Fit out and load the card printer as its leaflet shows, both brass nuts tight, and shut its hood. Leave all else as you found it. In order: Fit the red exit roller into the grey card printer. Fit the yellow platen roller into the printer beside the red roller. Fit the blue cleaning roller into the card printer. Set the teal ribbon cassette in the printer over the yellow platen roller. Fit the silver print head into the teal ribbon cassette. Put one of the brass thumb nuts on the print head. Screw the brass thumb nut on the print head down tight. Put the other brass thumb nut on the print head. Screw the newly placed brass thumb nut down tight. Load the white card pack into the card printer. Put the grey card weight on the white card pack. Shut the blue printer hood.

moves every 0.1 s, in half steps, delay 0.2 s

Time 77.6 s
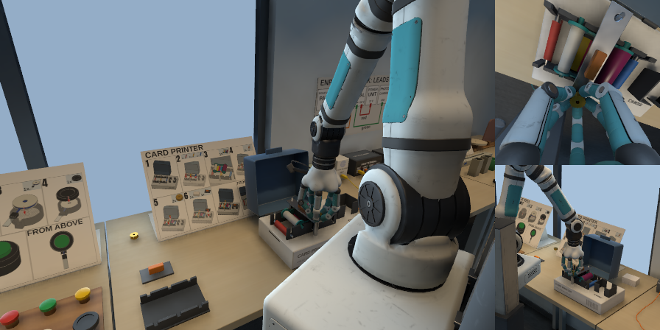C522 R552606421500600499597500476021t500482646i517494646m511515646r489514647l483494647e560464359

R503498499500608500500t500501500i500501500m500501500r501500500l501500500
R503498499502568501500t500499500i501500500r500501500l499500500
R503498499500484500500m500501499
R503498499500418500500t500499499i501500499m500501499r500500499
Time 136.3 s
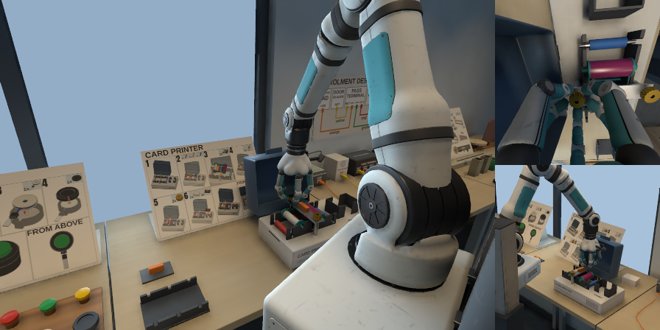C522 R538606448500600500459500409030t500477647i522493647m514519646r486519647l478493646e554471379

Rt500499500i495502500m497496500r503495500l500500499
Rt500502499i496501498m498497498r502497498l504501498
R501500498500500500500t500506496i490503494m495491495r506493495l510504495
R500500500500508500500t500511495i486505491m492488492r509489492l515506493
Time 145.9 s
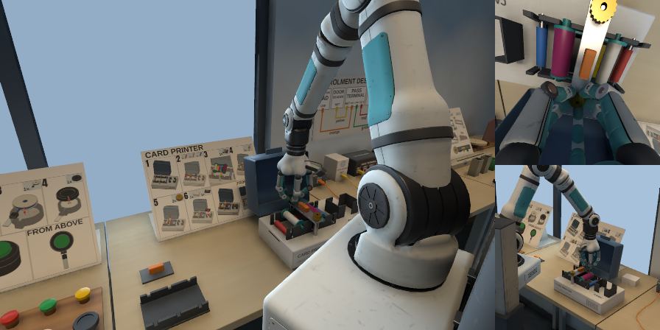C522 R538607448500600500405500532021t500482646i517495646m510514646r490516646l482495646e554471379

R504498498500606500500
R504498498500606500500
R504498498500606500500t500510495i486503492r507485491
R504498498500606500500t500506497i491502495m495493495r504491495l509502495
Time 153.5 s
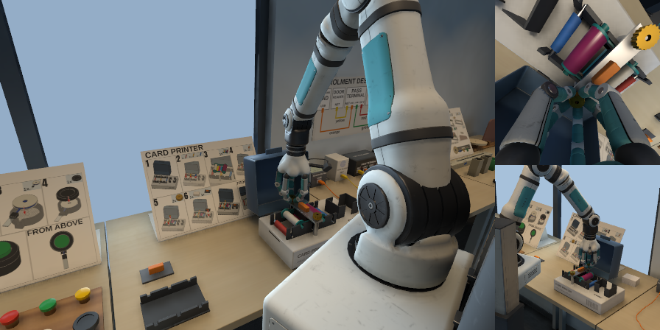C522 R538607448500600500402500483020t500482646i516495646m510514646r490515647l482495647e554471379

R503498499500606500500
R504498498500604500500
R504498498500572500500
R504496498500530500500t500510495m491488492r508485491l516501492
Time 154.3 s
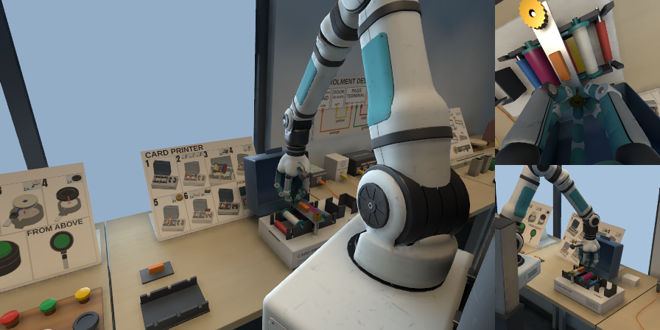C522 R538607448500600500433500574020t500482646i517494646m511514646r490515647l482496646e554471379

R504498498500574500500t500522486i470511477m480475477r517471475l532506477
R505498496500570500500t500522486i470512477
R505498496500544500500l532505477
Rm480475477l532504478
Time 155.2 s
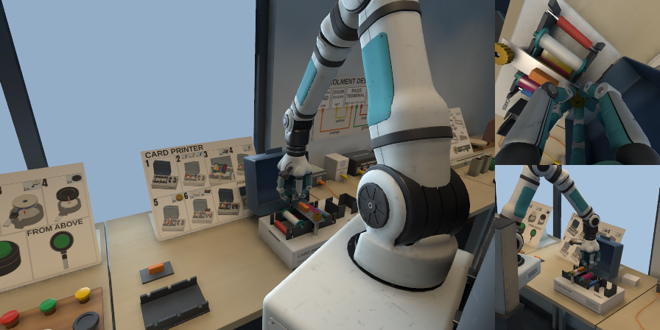C522 R538607448500600500482500598019t500483646i516493646m511514646r492515646l483497646e554471379

R503498495500550500500
R503498495498542499500
R502498497498524499500
Ri471517477m478477477r513469477l532501478
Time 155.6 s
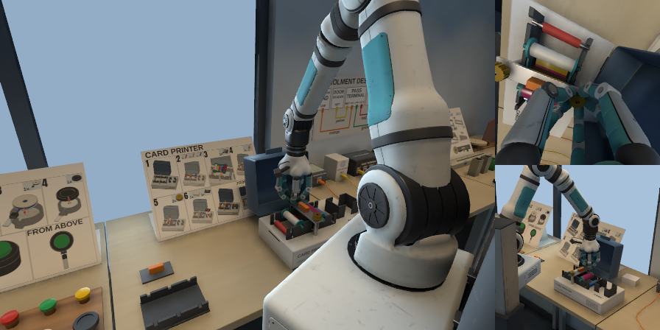C522 R538607448500600501508500600019t500483646i516493646m511513646r492515646l483496646e554471379

Ri472517476r512468476l529508478
Rl528512479
R504498498500506500500
R504498498500526500500
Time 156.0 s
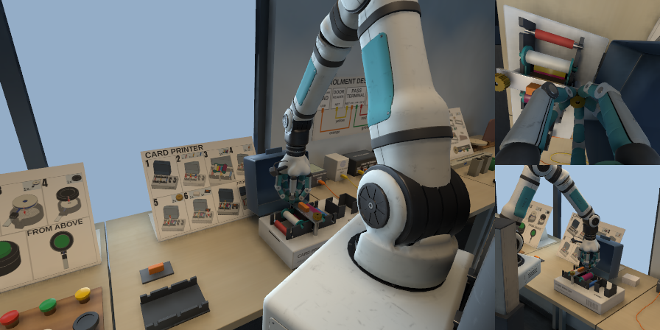C522 R538607448500600500518500598019t500483646i516493646m511513646r492515646l486490645e554471379

R504498498500546500500i472517477r511468476l528513479
R504498498500550500500
R504498498500542500500
R504498498500526500500i472519477r510466476
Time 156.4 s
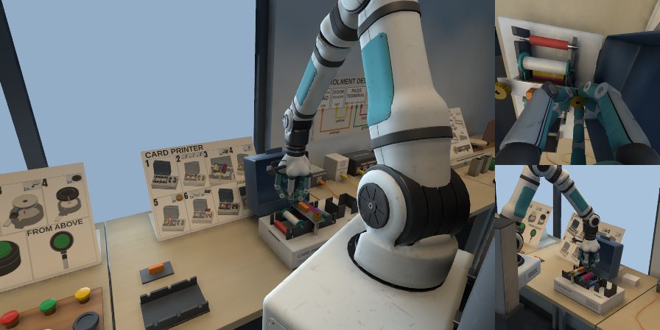C522 R538607448500600500534500594019t500483646i516493646m512513646r492516646l485492645e554471379

hold
R504498498500504500500t501521487i473520476m475478476r507465475l529509478
hold
R504498498500504500500
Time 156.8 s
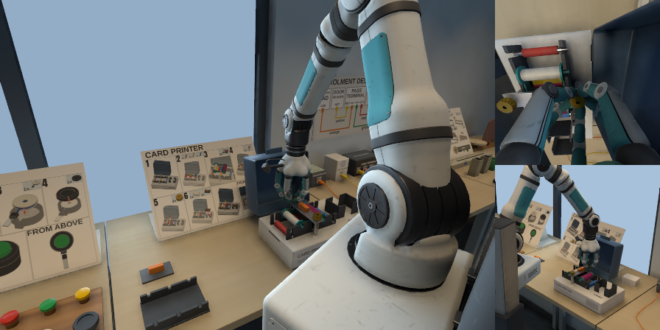C522 R538607448500600500551500586019t500483646i516492646m513512646r494517646l484494646e554471379

R504498498500516500500t501521487i472515477r506464475
R504498498500530500500
R504498498500532500500t501521487i471512478m474479477l529511478
R504498498500528500500t501521486r506464475l530511477
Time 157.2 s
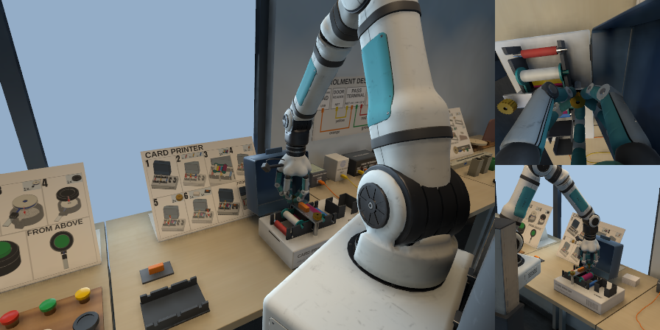C522 R538607448500600500555500583019t500483646i517498646m513512646r494516646l484494646e554471379

R504498498500518500500t502521486m474480476l529510478
Rt502521487m474481477r505463475l530509478
Rt502521487i473513479m474482478l531508478
Rt502521487l532508477
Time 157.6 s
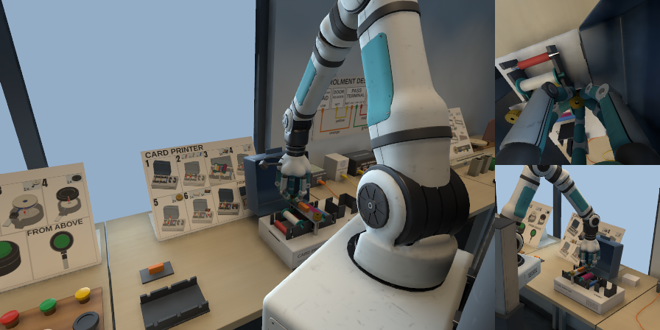C522 R537607448500600500569500572019t500483646i516497645m512511645r494517646l482495646e554471379

Rt501516491i479509485m481483484r506470481l525506484
Rt500506497i493504496m492495496r503490496l509502496
Rt500500499i500501500m500501500r499500500l500501500
Rt500500499i500501500r499500500l499500500
R505498496t500500499i500501499m499501499r498500499
Rt500499500i500501499r498500500l499500500
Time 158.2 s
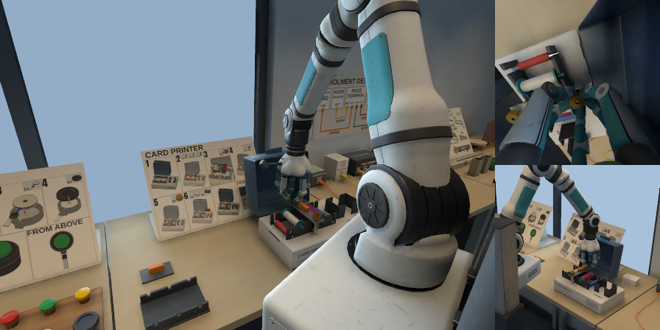C522 R538607448500600500570500571021t500481646i517495646m514511646r495518646l482495646e554471379

Rt500498500i501500499m499502499r497501500l497499500
Rt500493500i506499499m501507500r493505500l494498500
Rt500492500i508497499m502510500r492505500l493497500
Ri508497500m502509501r494503501l492496501
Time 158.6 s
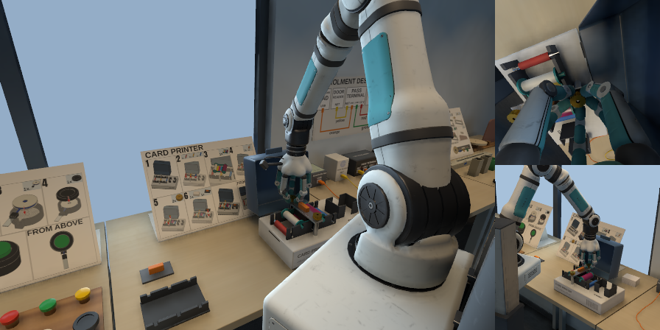C522 R538607448500600500570500571025t500479646i520494646m515513646r492519646l480495646e554471379

Rt500498501i504498501m501505501r496501501l491496502
Ri501499501m500501501r498500500l491496502
Rl491496502
Ri499500500l490496503
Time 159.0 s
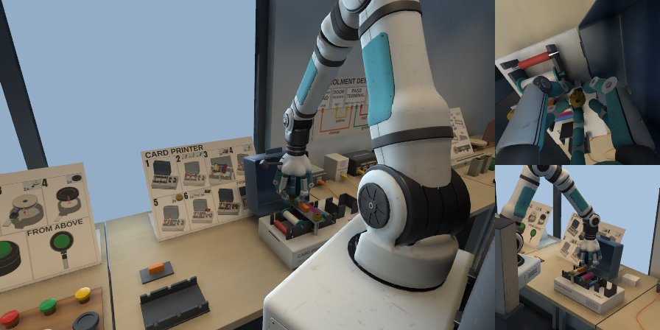C522 R538607448500600500570500571041t500472647i528492646m517523646r484523647l477493645e554471379

Rl490496503
Rl490496504
Rl489496504
R503502495500492500500l489495504
R501502494500456500500l489495504
R501502494500418500500l488496504
R503502495500398500500
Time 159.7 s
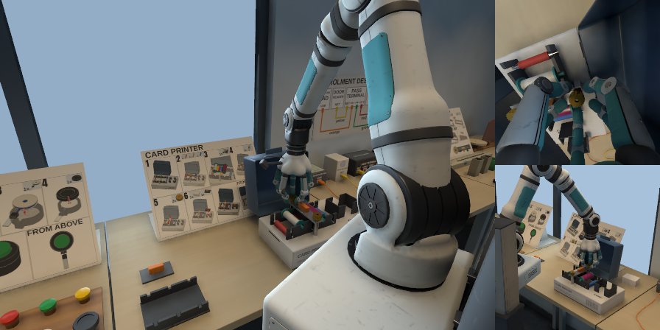C522 R538607448500600500569500573040t500472647i527492646m517523647r484523646l476491645e554471379

R505504496500394500500l488499504
R503500499501414503500l500502500
R501500498501454503500l504503499
Rl507503498
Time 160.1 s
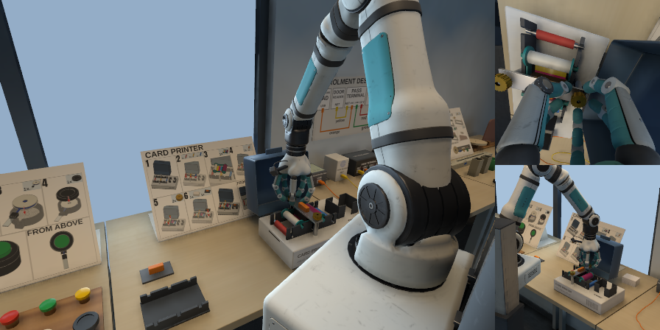C522 R538607448501600500509500600040t500472647i527492646m517523647r484523646l466488649e554471379

Rl506502498
hold
Rt500504500i497500500m498497500r501498500l505501499
Rt500506500i496501500m497496500r502496500l506502500
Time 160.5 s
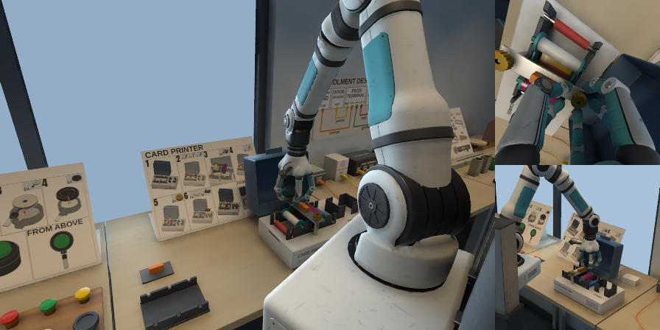C522 R538607448500600500489500599040t500472647i527492646m517523647r484523646l471491648e554471379

Rt500506500i496501500m497496500
Rt500506500i496501500m497496500r503496500l505502500
Rt500506500i496501500m497496500r503496500l506502500
Rt500506499i496502500m497496499r503496500l506502499
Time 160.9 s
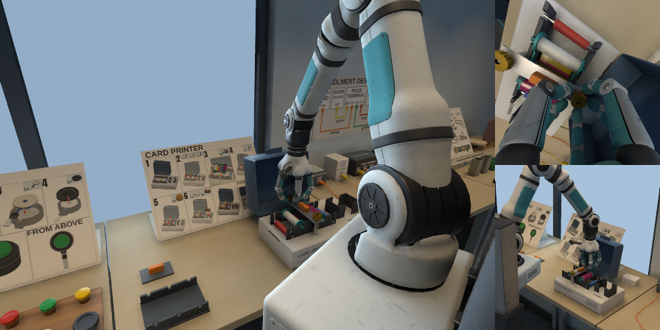C522 R538607448500600500489500599032t500477647i524492646m514519647r485520647l477493647e554471379

Rt500506499i496502500m499499499r503496500l506502499
Rt500501499i495502500r502498500l506502499
Ri495501500r500500499l501500499
Rt500506497i494502497m495494497r504494496l506502497
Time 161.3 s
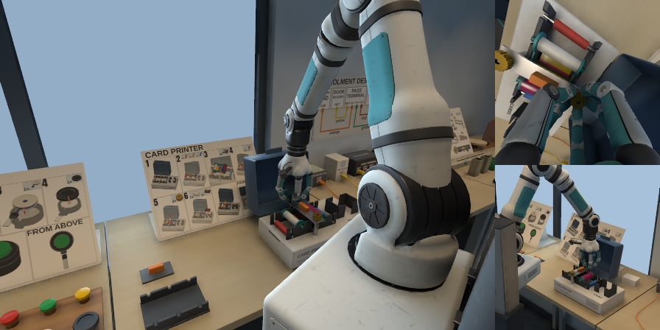C522 R538607448500600500489500599024t500483647i520494647m513517647r488517647l482495647e554471379

Rt500516492i482506488m488483489r512483488l518506488
Rt500519490i477507484m485479485r515478485l524508484
R502498501500508500500r515479485
R502496501500526500500t500517490i479507486
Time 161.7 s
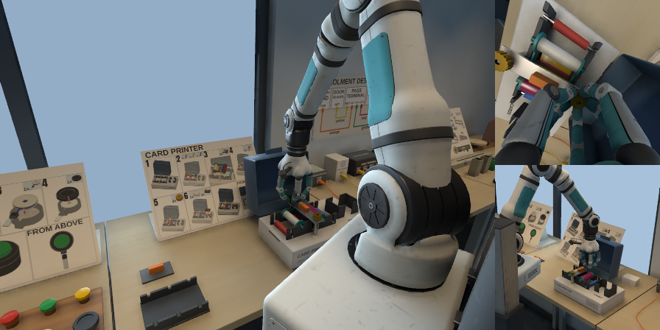C522 R538607448500600500489500599021t500485646i517494646m512517646r489516646l484495646e554471379

R502496501500540500500i479508486
R500496500501542498500i480510486r513479486
R500496500501536498500t500520488i477512483m481480483r514477483l525506483
R500496500502530501500t500522486i474515480m477478480r514474481l527504481
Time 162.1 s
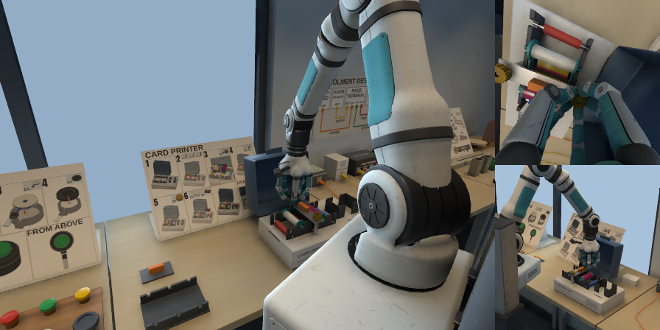C522 R538607448500600500509500600020t500485647i516492646m514514646r491516646l485497646e554471379

R500496500502522501500t500524484i472517477m475477477r515472478l530503478
R499496502500512500500m473478477l530502479
Ri473519477m472478476r514472478l529501479
Ri473520476m472479476l529500479
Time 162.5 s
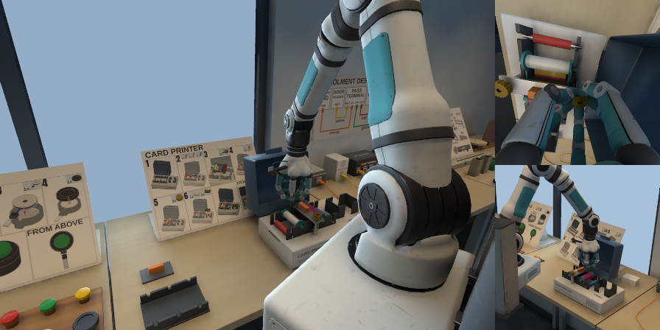C522 R538607447500600500527500596020t500485646i516490646m517513646r492516646l486499645e554471379

Rm471479476r513471478l530499479
R499496502502506501500i474521476m471480476l530498479
R499496502502512501500
R499496502500518500500t501523484i474522477m470480476l530497479
R499496502500518500500
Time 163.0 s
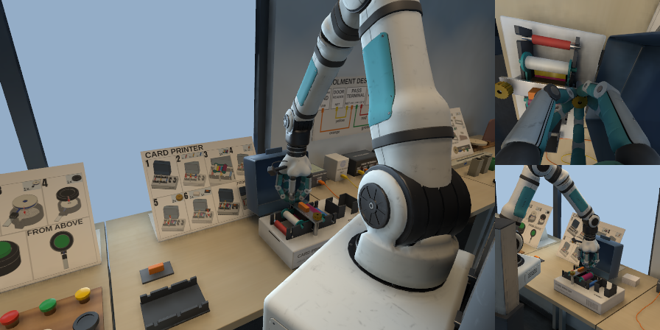C522 R538607447500600500529500596020t500485646i515490646m516513646r492516646l486498645e554471379

R501496503500514500500i475524477m469481476r512470478l531496479
R501496503502510501500
Rt501523484i476525476m468482475r512469477l531494478
hold
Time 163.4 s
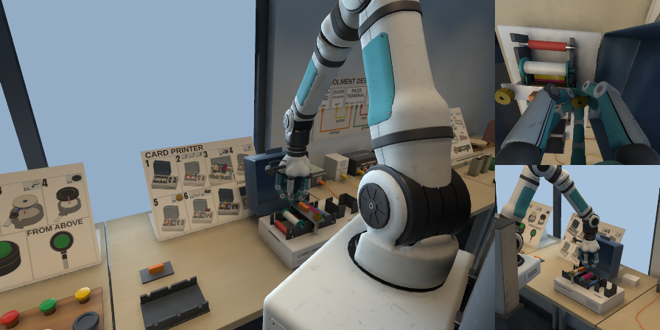C522 R538607447500600499538500593020t500485646i515490646m516513646r492516646l486498645e554471379

Rt501523484i476526476m467482475l532493478
Rt501513492i483514487m482485487r509482489l517501490
Rt500501500i498497500m500498500r503498499l500507500
Rt500499500i501495502m504500501r504500499l494509502
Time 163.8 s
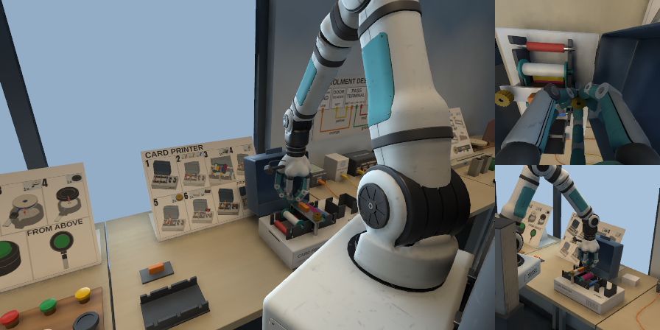C522 R537607448500600500539500592019t500485646i516498644m512514645r488516647l493485643e554471379

Rt500499500i501496501r502500499
Rt500500499i500497500m501501500l495507501
Rt500500499i500497499m501502499r500500499
Rt500497499i502496499m503505499r498503499l496503499
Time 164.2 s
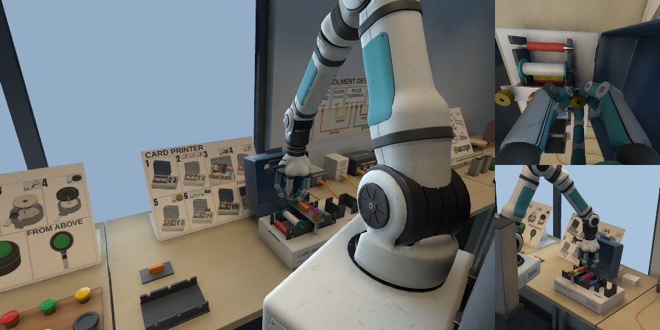C522 R538607448500600500540500592024t500482647i519493647m517514647r490518647l486491646e554471379

Rt500491499i508497499m503508500r494506500l489502499
Rt500488499i510499500m501508500r494505500l486501499
Rt500493500i507501501m499506501r495503501l490499501
Ri502502501m498502500l497498501
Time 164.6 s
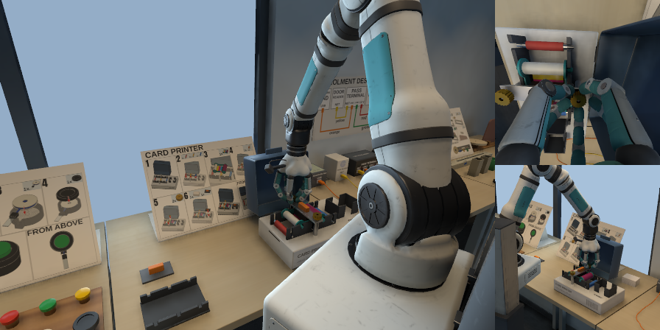C522 R538607448500600500540500592035t500476646i523489645m519519646r487521646l479494645e554471379

Rt500501501
Rm498499500
hold
Rm499500500
hold
Rl500499501
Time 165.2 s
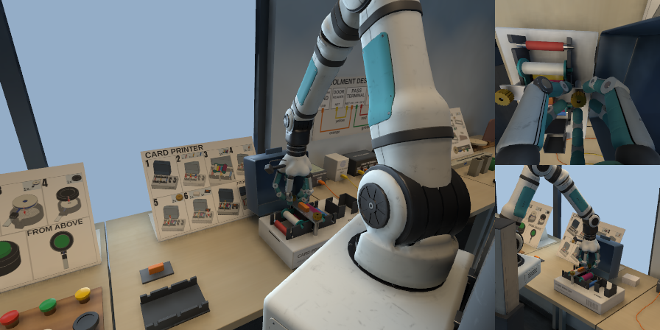C522 R538607448500600500540500592040t500472647i527491646m516523646r484523647l473492647e554471379

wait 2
R508472498t500497500i503499500m502503500r498502500l497499500
R524446496501502505500t500493500i507498500m504506500r496505500l494498500
R560436490503508514500t500490500i509497500m506508500r494508500l491497500
R593440489506512520500t500489500i511497500m507509500r493509500l490497500
R608440502507510523500t500489500i511497500m507509500r493509500l489496500
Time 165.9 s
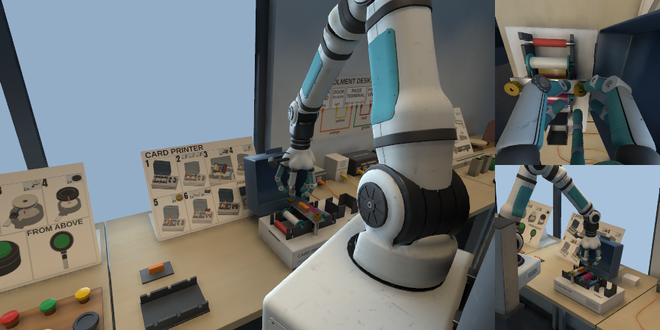C522 R541600447497600501541500591049t500467647i531490646m519526646r481526647l469490647e556469374

R603438523504504524500t500489500i511497500m507509500r493509500l489496500
R582434554503496518500t500489500i511497500m507509500r493510500l489496500
R558432582503490514500t500489500i511496500m507510500r493510500l489496500
R535436601502484508500t500489500i511496500m507510500r493510500l489496500
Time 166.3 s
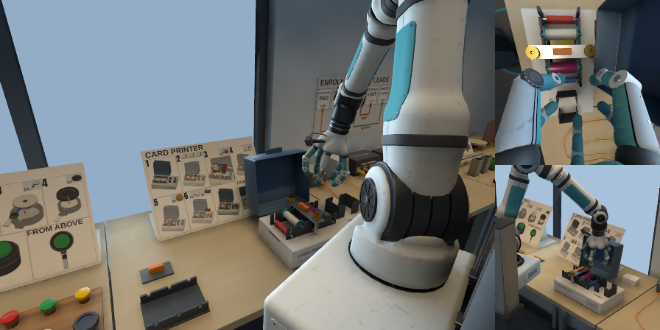C522 R563587450480598506546504589076t500453647i543486647m527537646r473537647l456486647e564465364

R521448613502480504500t500489500i512496500m507510500r493510500l489497500
R509470620502476501500t500492500i509497500m505508500r494508500l491497500
R501496622503476499500
R494530615502476497500
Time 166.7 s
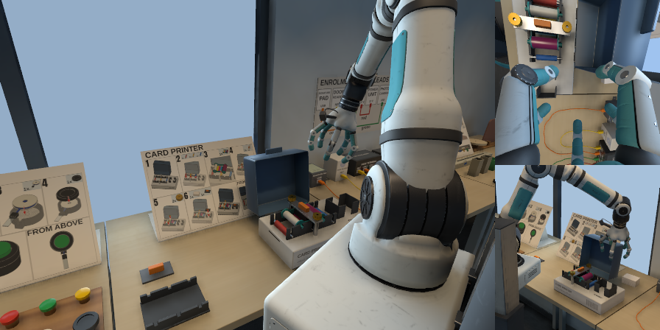C522 R570574472474596505534505594105t500439647i557481647m535548647r465549647l444481647e569470376

R487556607502476492500
R481576598501476491500i501500500
R471584590501474491500
R464586583501470491500
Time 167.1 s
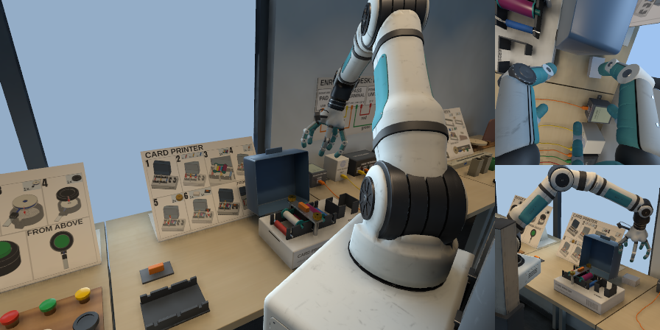C522 R568582496477597500516504599112t500436647i560480647m537552646r462552647l440480647e571484399

R456582576502468489500
R449580565502464489500
R442576554501460491500
R433576534500452488500
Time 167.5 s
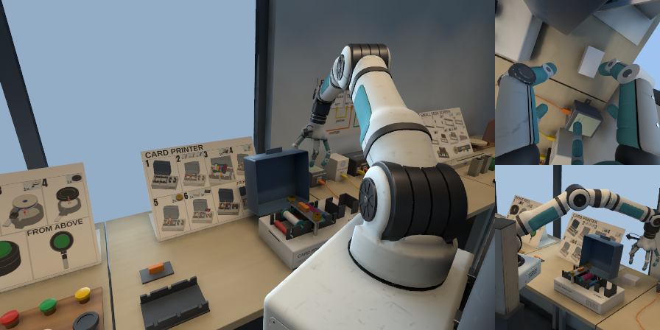C522 R561600514484599494494505600112t500436647i561480647m537552646r462552647l440480647e567506418

R422580509501442487500
R426574488503446488500
R446564477503460490500
R471542478501476494500
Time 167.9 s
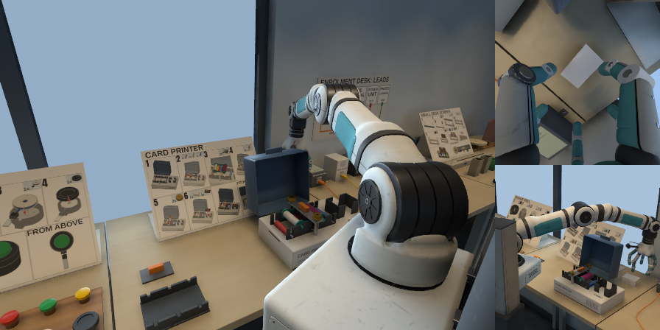C522 R546617520495599489457508590112t500436647i561480647m537552646r462552647l440480647e558529427

R489518487
R498500496500498500500
R499496497
hold
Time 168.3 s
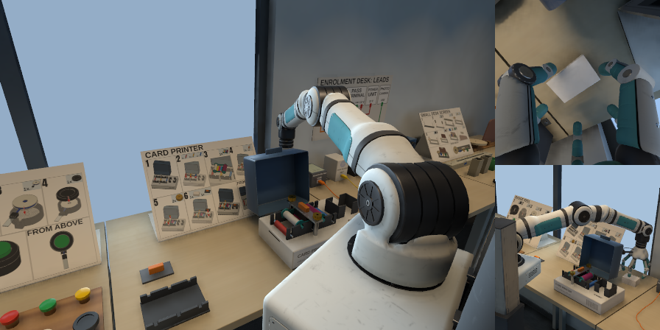C522 R541625517501599490445509583112t500436647i561480647m537552646r462552647l440480647e552530427

Rt500498500i503499500m501501500r499501500l497499500
Rt500492501i512496500m505506501r496506501l483495499
Rt500486502i532489495m509511502r491512502l468490495
Rt500478500i544486486m513518500r490514501l462488489
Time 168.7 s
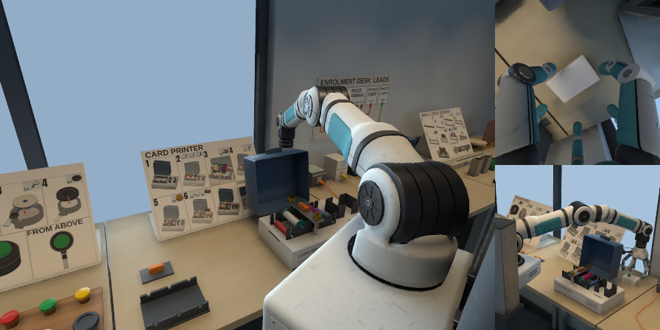C522 R541625517501599489445509583114t500435647i562480647m538552647r462553647l438479647e552530427

Rt500483499i538488483m509512500r489514499l468490486
Rt500490498m506509498r493509498l478493487
Rt500496499i509497493m503504499
Rl494498495
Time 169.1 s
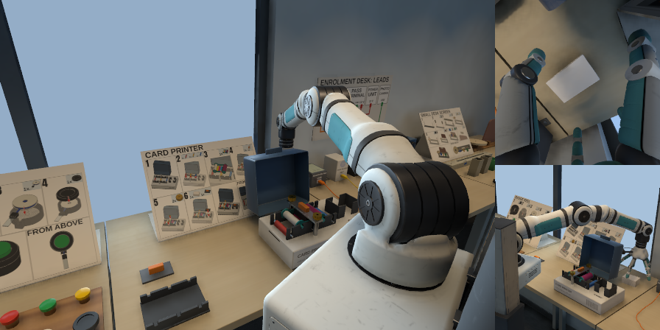C522 R541625517501599489445509583158t500412647i608465633m551570647r449570648l396466636e552530427

hold
R499500497t500507500m497496500r502498500
R498504496t500510500m495493500r504495500
R496508495t500511500m494492500r506492500
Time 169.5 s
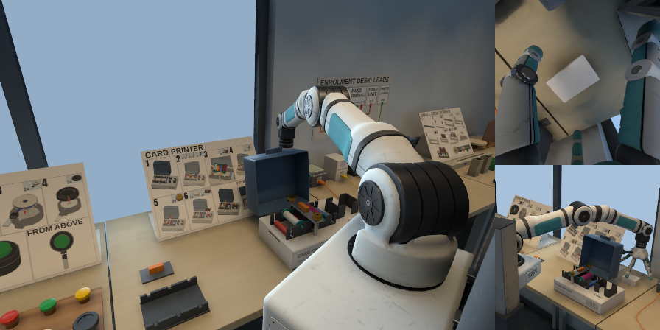C522 R541625517501599489445509583158t500410647i612464630m553573647r447572647l388464630e552530427

R496508495502498501500t500509500m494492500r506492500
R496508495t500507500m494492500r506492500
R496508495t500505500m494491500r506492500
R496512495t500505500m494491500r506491500
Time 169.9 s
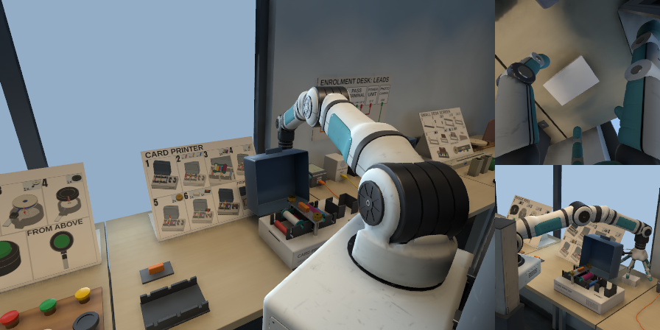C522 R540627516500599490444509582138t500424647i612464630m545562647r454563647l387463629e552531427

R499520495t500505500m498496500r506493500
R500524496t500506500m497497500r502497500
R500524496t500501500m499499500r500500499
R500516496t500501500i499500500m496495500r503496500l501500501
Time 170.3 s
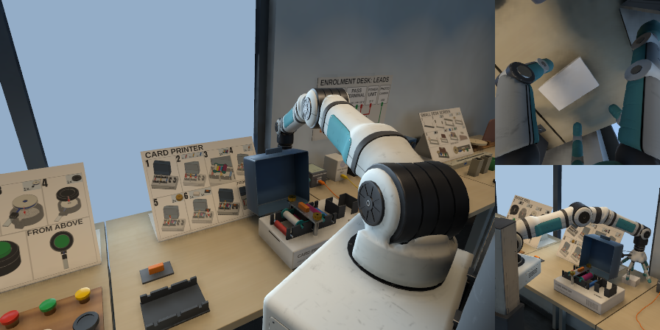C522 R539631516500599490444508582119t500431647i612464630m540554647r461553647l387463629e551532427

Rt500498500i501500499m500499500r500499500l500500499
Rt500502500m498497500r502497500
R499498497t500505500m497496500r503496500
Rt500506500i503499497
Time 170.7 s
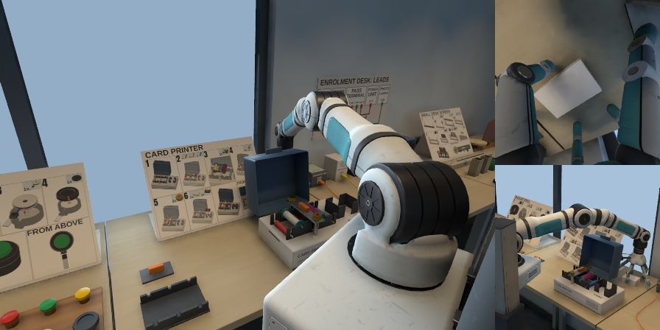C522 R539634516500600490444508582115t500431647i610465632m537551647r462552647l389464631e551534428

Rt500505500m497496500r503496500
Rt500503500m497496500r503496500
Rt500503500m497496500r503496500
Rm497496500r503496500
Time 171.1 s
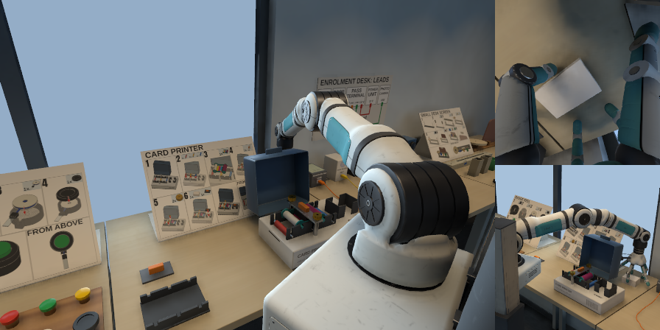C522 R539634516500600490444508582103t500438647i610464632m534547647r466547647l391465633e551534428

Rt500504500m497496500r503496500
Rt500504500m497496500r503496500
Rt500504500m497496500r503496500
Rt500499500m497496500r503496500
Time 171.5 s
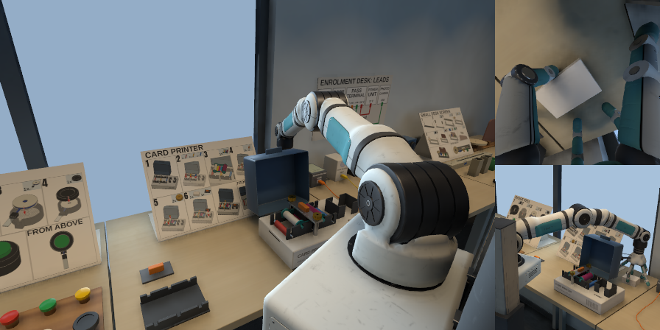C522 R539634515500600490444508582094t500441647i610464632m531542647r469543647l391465633e551534428

Rm497496500r503496500
Rm497496500r503496500
Rm497496500r503496500
Rm497496500r503496500
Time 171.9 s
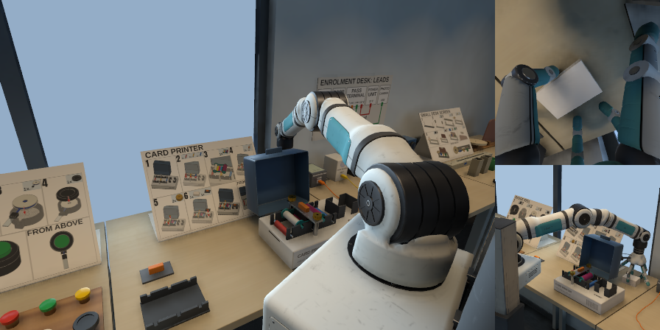C522 R539634516500600490444508582086t500441647i610464632m527538647r472538647l391465633e551534428

Rm497495500r503496500
Rm497496500r503496500
Rm497496500r503496500
Rm496496500r503496500
